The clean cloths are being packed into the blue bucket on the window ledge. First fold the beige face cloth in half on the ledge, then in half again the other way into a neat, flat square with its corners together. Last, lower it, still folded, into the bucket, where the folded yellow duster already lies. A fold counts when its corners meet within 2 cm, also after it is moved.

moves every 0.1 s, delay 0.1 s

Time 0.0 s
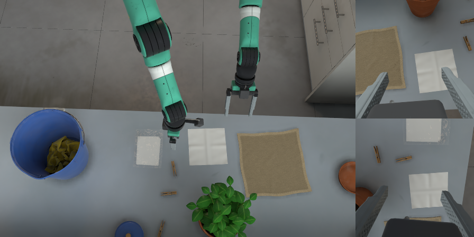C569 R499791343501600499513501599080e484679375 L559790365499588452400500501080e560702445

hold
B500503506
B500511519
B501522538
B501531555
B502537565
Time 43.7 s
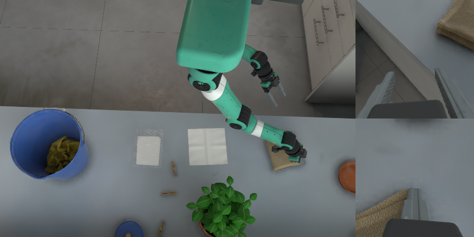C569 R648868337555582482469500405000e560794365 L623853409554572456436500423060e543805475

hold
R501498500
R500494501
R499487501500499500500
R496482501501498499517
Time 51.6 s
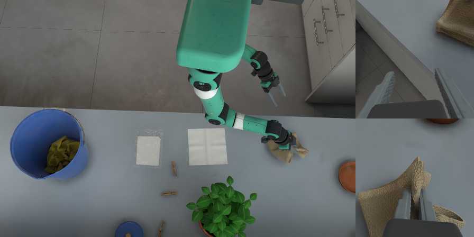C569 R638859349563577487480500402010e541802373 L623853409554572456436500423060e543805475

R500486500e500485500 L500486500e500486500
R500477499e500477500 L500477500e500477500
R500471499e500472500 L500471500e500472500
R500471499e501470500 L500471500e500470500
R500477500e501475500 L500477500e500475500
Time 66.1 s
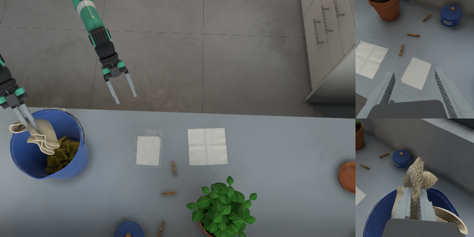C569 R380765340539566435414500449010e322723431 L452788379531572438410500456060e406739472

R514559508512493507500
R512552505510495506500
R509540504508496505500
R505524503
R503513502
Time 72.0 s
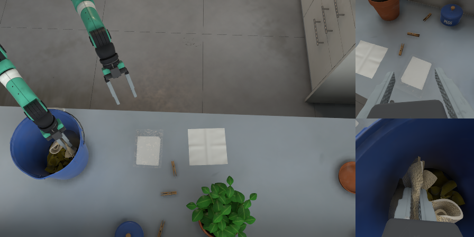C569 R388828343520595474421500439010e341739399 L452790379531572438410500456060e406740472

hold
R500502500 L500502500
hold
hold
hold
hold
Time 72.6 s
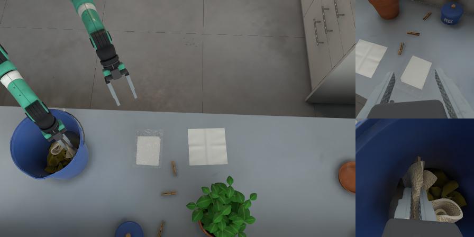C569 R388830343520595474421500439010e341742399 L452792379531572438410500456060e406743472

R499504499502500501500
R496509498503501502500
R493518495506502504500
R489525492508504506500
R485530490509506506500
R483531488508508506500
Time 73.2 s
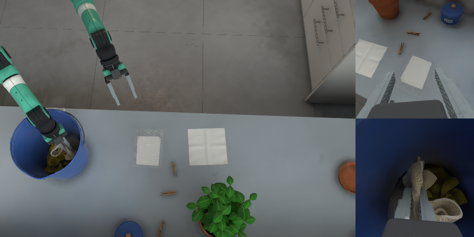C569 R386836342516597479419500441010e345742396 L452792379531572438410500456060e406743472

R480531487506509504500
R479530486503510503500
R478527486501511501500
R478525487499511500500
R480522488498510499500
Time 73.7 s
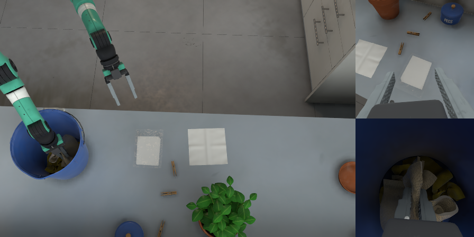C569 R379847337510598484413500451010e352742385 L452792379531572438410500456060e406743472

R482519489498509499500
R486514491498507500500
R490510493498505500500
hold
R497503498
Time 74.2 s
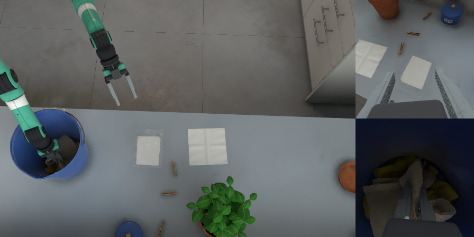C569 R373853333509598480409500459010e355740375 L452792379531572438410500456060e406743472

hold
R499500500500501500500
hold
hold
R500500500500501500500
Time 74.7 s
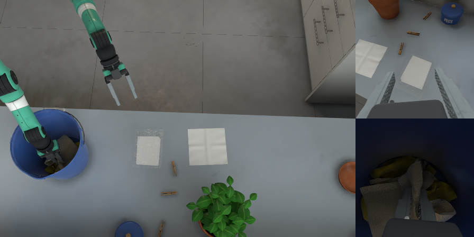C569 R373853333509598480408500460010e356740373 L452792379531572438410500456060e406743472

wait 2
R500499499500501500527
hold
R500498500
R499497501500500500514
R500494501
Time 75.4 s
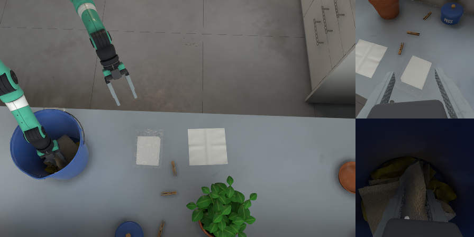C569 R373853333509598480408500461036e355740374 L452792379531572438410500456060e406743472

R500488501501499500505
R500480503502498501500
R500471506501498501506
R500465509500498500500
R500462511498499499500
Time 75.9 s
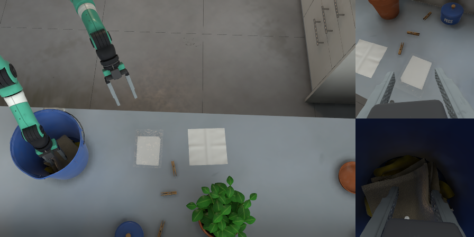C569 R373848333509598481409500459048e352742382 L452792379531572438410500456060e406743472

R500467510
R500474508497500499500
R500484505498500499500
R500492503499500499503
hold
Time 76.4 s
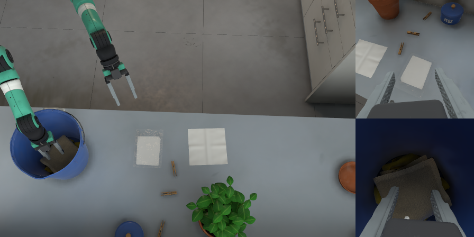C569 R373837337509597479409500458048e346743396 L452792379531572438410500456060e406743472

hold
hold
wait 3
R501494500497499499500
R503486499495499498506
R505473499490498496500
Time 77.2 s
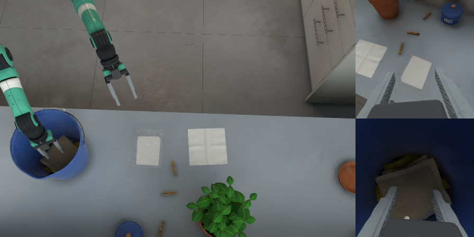C569 R373836337511597478409500458051e346742397 L452792379531572438410500456060e406743472

R506461500486498493509
R507450500483498492500
R506442501482498491500
R504437501483498492500
R501434502485499492500
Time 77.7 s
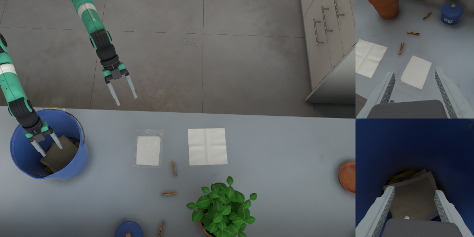C569 R375820337519590461410500456060e340740409 L452792379531572438410500456060e406743472

R499432504486499493500
R498432505487500493500
R497433506487500494500
R497437506488500494500
R497448505490500495500
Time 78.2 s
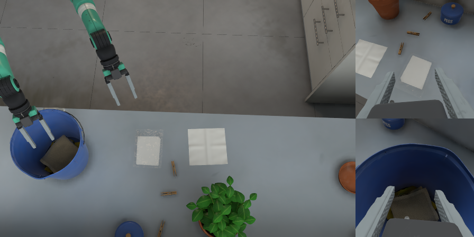C569 R374795338527580447411500455060e333734424 L452792379531572438410500456060e406743472

R498461504493500496500
R499476503
hold
hold
R500498500499500500500
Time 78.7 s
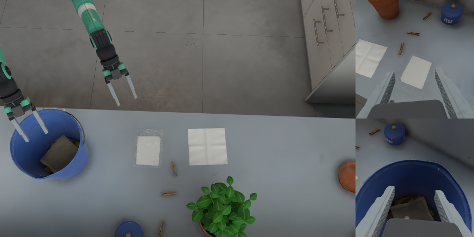C569 R374783340530575441411500455060e330729431 L452792379531572438410500456060e406743472

hold
hold
hold
hold
hold
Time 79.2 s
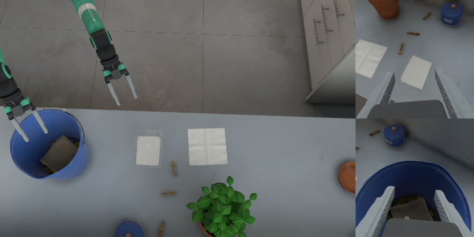C569 R374783340530574440411500455060e329729431 L452792379531572438410500456060e406743472

hold
hold
hold
hold
hold
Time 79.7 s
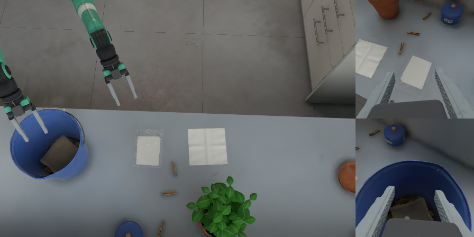C569 R374783340530574440411500455060e329729431 L452792379531572438410500456060e406743472

done
